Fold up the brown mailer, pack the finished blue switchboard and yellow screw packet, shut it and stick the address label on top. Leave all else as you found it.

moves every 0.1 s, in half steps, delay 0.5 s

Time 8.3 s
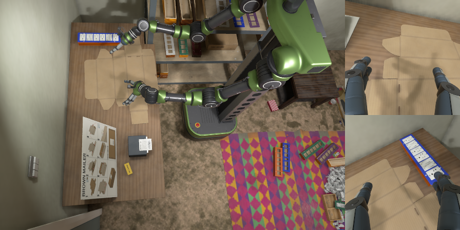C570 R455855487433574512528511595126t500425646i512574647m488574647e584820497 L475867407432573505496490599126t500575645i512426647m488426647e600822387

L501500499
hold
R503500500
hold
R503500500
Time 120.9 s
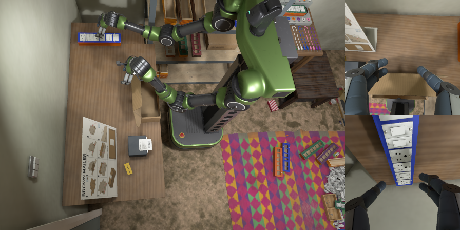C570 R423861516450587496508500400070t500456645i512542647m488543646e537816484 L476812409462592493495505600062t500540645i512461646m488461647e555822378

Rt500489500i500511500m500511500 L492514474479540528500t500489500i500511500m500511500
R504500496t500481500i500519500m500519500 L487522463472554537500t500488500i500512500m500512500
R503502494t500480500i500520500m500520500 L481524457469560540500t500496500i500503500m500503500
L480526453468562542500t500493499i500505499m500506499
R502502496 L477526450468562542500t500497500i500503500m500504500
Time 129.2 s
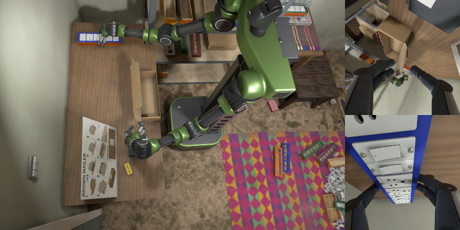C570 R422881513451587496508500400071t500446645i512534647m488534646e535814483 L494843346509560580412542479033t500526645i512475646m488475646e576834342

R562376411495478486500
R568382408492472491500
R575388410490466495500
R579392409489462500500
R583396408489458503500
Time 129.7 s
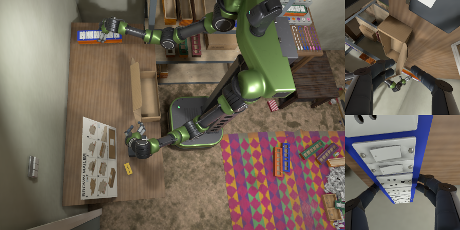C570 R428861505456590493514499401071t500446645i512534647m488534646e540819480 L494843346509560580412542479033t500526645i512475646m488475646e576834342

R587400406490454507500
R592408405491450508500
R595412402493448513500
R598420399494446514500
R602428398497444514500
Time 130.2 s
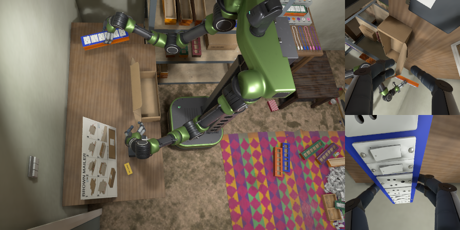C570 R442838486462590479535493407071t500446645i512534647m488534646e547825475 L494843346509560580412542479033t500526645i512475646m488475646e576834342

R605436395498442516500
R608444395500440514500
R610454393500440514500
R612462394501440513500
R613470393501440513500
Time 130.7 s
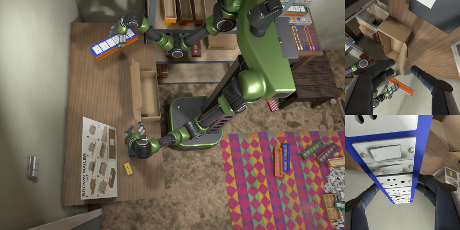C570 R461821466466586462566493426071t500446645i512534647m488534646e556831472 L494843346509560580412542479033t500526645i512475646m488475646e576834342

R616480393503440511500
R619494393503440509500
R618504394503442506500
R616520396503442503500
R612536397503446500500
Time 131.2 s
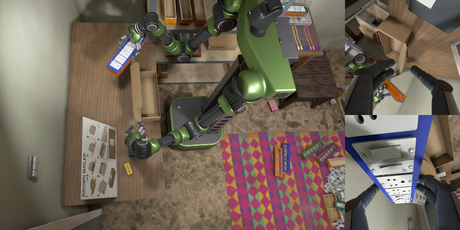C570 R483812444476583450591502459071t500446645i512534647m488534646e564835468 L494843346509560580412542479033t500526645i512475646m488475646e576834342

R602560401503452497500
R587584409503460494500
R569610427503472492500
R548630446505486490500
R528646471504498493500
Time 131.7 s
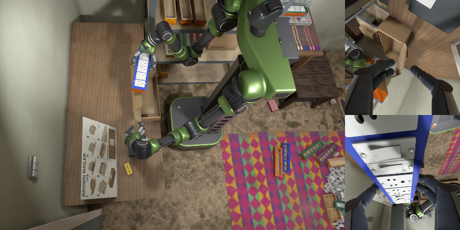C570 R507814422493584446600507498071t500446645i512534647m488534646e576839464 L494843346509560580412542479033t500526645i512475646m488475646e576834342

R512652492504508496500
R503626506504512499500
R501578507
hold
hold
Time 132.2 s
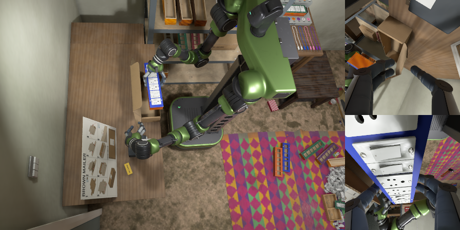C570 R520836407507586449599501516071t500446645i512534647m488534646e594843467 L494843346509560580412542479033t500526645i512475646m488475646e576834342

hold
R503498503
R498502504
R484516504
R472532502
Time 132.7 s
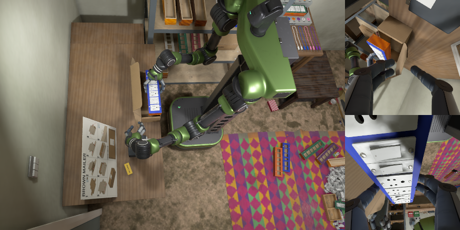C570 R520853408505587450599500511071t500446645i512534647m488534646e604843472 L494843346509560580412542479033t500526645i512475646m488475646e576834342

R466546502
R470556501
R482562501
R490566501
R499568501
R501564501
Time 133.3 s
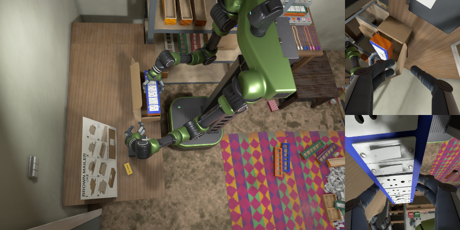C570 R517856408505587450599500511071t500446645i512534647m488534646e603843471 L494843346509560580412542479033t500526645i512475646m488475646e576834342

R503556503
R503544503
R503536503 L501498501
R501530501
R501522501
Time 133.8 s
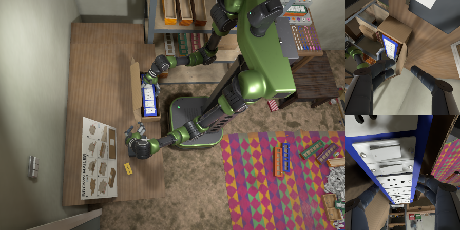C570 R513870408505587450599500511071t500446645i512534647m488534646e604843472 L494843346509560580412542479033t500526645i512475646m488475646e576834342

R503512500
hold
R504504502
hold
Rt500525499i500480495m500481496
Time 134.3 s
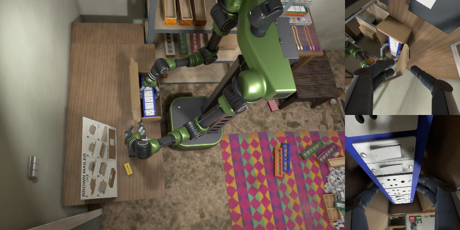C570 R513878408506587451599500511071t500446645i512534647m488534646e606843473 L494843346509560580412542479033t500526645i512475646m488475646e576834342

Rt500512500i500490498m500491498
R503500500t500499500i500500501m500500501
R503498500t500498500i500502500m500502500
Rt500498500i500503500m500503500
Rt500497500i500504499m500503499
Rm500503500
R503482500t500497500i500504499
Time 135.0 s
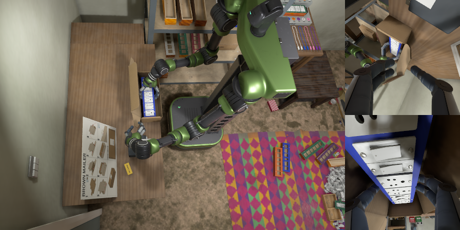C570 R513879408505587451599500511073t500445645i512535647m488535647e606843473 L494843346509560580412542479033t500526645i512475646m488475646e576834342

R504460502t500496500
R501438501500500500500i500505499
R501426501t500496499
R501424501t500496499
R501424501
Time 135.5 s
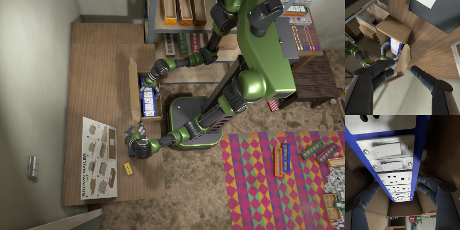C570 R513879408505587450599500511077t500444646i512536647m488539647e606843473 L494843346509560580412542479033t500526645i512475646m488475646e576834342

R501440501i500501500
R501464501t500498499i500499500
Rt500504500i500507500m500509500
Rt500507501i500508500
Rt500508501
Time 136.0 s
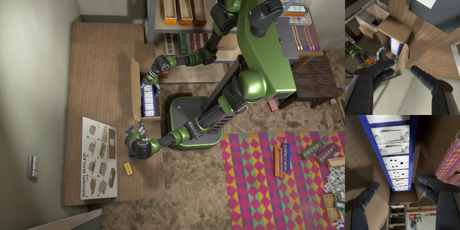C570 R514865408505587450599500511082t500440645i512540646m488539647e603843472 L494843346509560580412542479033t500526645i512475646m488475646e576834342

Rt500508501
Rt500506500
hold
hold
R501500501
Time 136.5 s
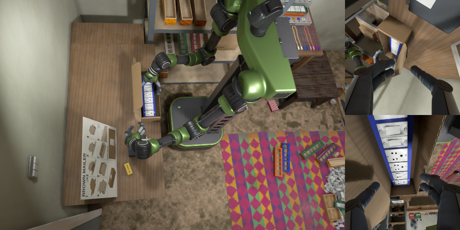C570 R514861408505587450599500511085t500445645i512547647m488547647e602843471 L494843346509560580412542479033t500526645i512475646m488475646e576834342

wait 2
R501498504t500501500i500499500m500499500 L501498499501496499500t500502500i500498500m500498500
R501492513499502499500t500509500i500491500m500491500 L499500490509478489500t500510500i500490500m500490500
R499486523496502498500t500512500i500488500m500488500 L496500479518458478500t500518500i500482500m500482500
R499484531494504497500t500512500i500488500m500488500 L495502472524442467500t500524500i500476500m500476500
R500484535496504496500t500512500i500488500m500488500 L491502467528436463500t500524500i500475500m500475500
R500484538496504496500t500512500i500488500m500488500 L488502467529434461500
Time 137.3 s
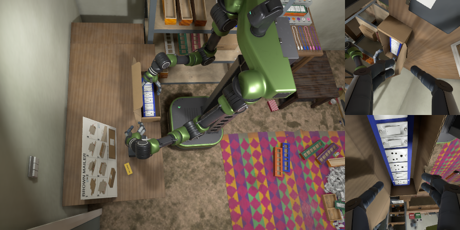C570 R513861408505587450599500511080t500451645i512548646m488548647e602843471 L494843346509559580412542479034t500526645i512475646m488475646e576834342

R502484540497502494500t500503500i500497500m500497500 L485504467531432460500
R500486541497502494500t500511497i500492498m500491498 L484504468529434458500
R500488541497502494500t500502500i500499500m500498500 L481506468531434457500
R497488541497504494500t500510498i500492499m500492499 L480508467532434458500
R497486541497504494500t500499501i500499501m500500501 L475510465532434458500
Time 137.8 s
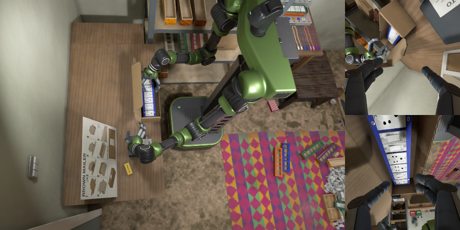C570 R513858413506585448600498509045t500468646i512531647m488531647e602843471 L492843341489546588435563458094t500556646i512445647m488445647e579835341

R497484541497504494500t500505499i500496499m500496499 L474510464532434458500
R497484541499504493500t500497501i500501500m500502500 L474512464532436458500
R495484541499504493500t500497501 L473514462532436458500
R492484541496504493500i500502501m500502501 L471516461532434458500
R490482539496504493500 L471518458531434457500
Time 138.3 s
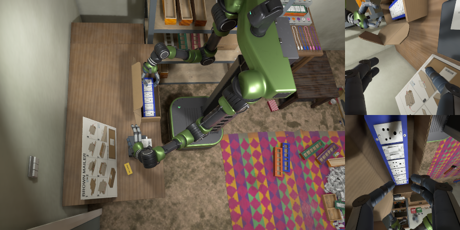C570 R513855421509584446600494507029t500477644i512524646m488523646e602843471 L487845334459534585479587455099t500559645i512442647m488442647e582836341

R489480538496504493500 L473518457529434458500
R486478538496502493500 L476520457529434458500
R486476538493502493500 L476522457529434458500
R483474538493504493500 L479524457529434458500
R483472538493504493500 L480524456529434458500
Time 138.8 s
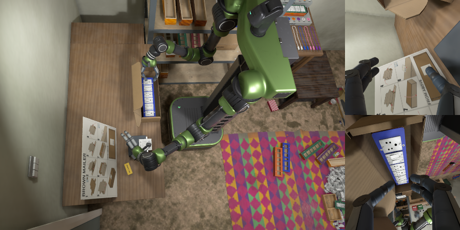C570 R511852429511582444599489504034t500474645i512525646m488525647e599843471 L480848325433533567524594477099t500559645i512442647m488442647e582836340

R481470538493504493500 L483524456529432458500
R478470538492504494500 L484526454529432458500
R475470538490504493500 L488526456529432458500
R475470538490504493500 L491528456529432458500
R472470537490504493500 L496526457527432458500
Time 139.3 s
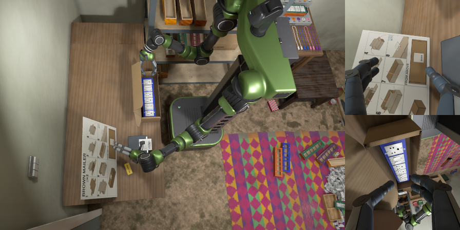C570 R508847437514579440599484502034t500474645i512525647m488525647e593843471 L474853315419544540553584515099t500559645i512442647m488442647e579834338

R471470539490504493500 L500528459527434458500
R468472539492504491500 L502526462527434458500
R466472537492502491500 L505528462527432458500
R465476536492502491500 L508528465527432455500
R465480536490502493500 L512528466527432455500
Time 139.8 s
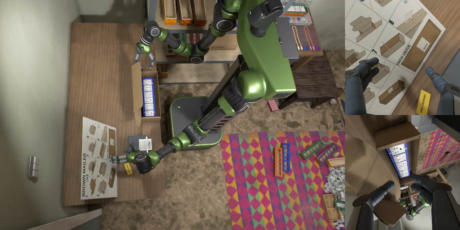C570 R503841444516574435598479500034t500474645i512525647m488525647e584841473 L472859305423563512557559558099t500559645i512442647m488442647e575832336

R464484534490504493500 L515526469527434455500
R462490533492504491500 L519526471525434457500
R461496531493502490500 L522524474524434455500
R460504530493502490500 L525526477525434454500
R458516526493502490500 L527526480524434453500
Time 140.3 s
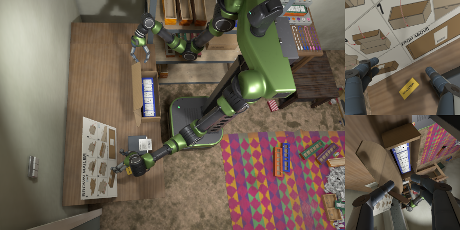C570 R495836451519569430596473500034t500474645i512525647m488525647e574839477 L473866297445583493535530589099t500559645i512442647m488442647e569827332

R458526523493502487500 L532526481524434453500
R460540519496502487500 L534524484523436451500
R464546515499502487500 L536522485520440454500
R477538511 L527516491514456465500
R489520505 L518508496
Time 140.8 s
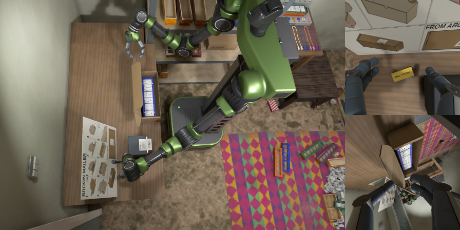C570 R487836458523563426594467500034t500474645i512525647m488525647e565835480 L477872291478597491495508600099t500559645i512442647m488442647e562821327

R497506503499500499500
hold
hold
hold
L504526502t500495500i500505500m500505500
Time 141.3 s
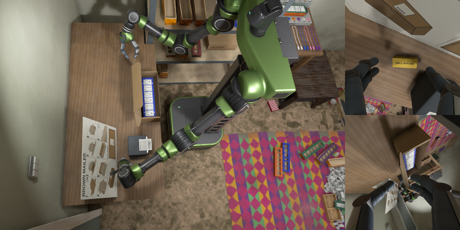C570 R480843460527560424591459500034t500474645i512525647m488525647e560833482 L484877289508600501461502592099t500559645i512442647m488442647e557814322

R503500500 L508550500
L508558500t500495500i500505500m500505500
L508546500t500495500i500505500m500505500
L506526500t500495500i500505500m500505500
L504512502t500495500i500505500m500505500
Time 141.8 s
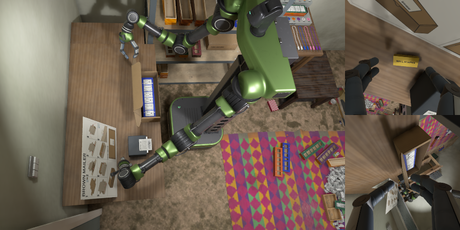C570 R480843460527559424591459500034t500474645i512525647m488525647e560832482 L484878289509600502460502591098t500558645i512443647m488443647e557814322

Lt500501500i500505500m500505500
Lt500502500i500505500m500505500
Li500505500m500505500
Li500505500m500505500
Li500505500m500505500
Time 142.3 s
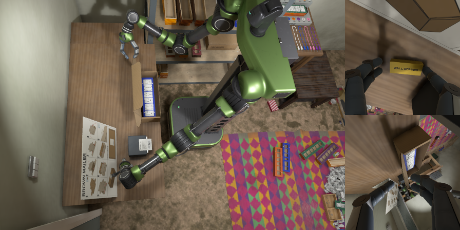C570 R480843460527559424591459500034t500474645i512525647m488525647e560833482 L485887289509600502460502591082t500550645i512451647m488451646e557814321

Li500505500m500505500
Li500505500m500505500
Li500505500m500505500
Li500505500m500505500
Li500505500m500505500
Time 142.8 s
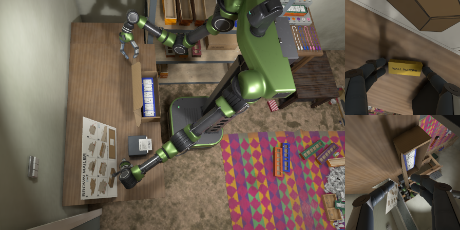C570 R480843460527559424591459500034t500474645i512525647m488525647e560833482 L485887289509600502460502591076t500552645i512458647m488458646e557814321

Li500505500m500505500
Li500505500m500505500
L501496501i500505500m500505500
Lt500496501i500501500m500501500
Lt500489500i500504499m500504499
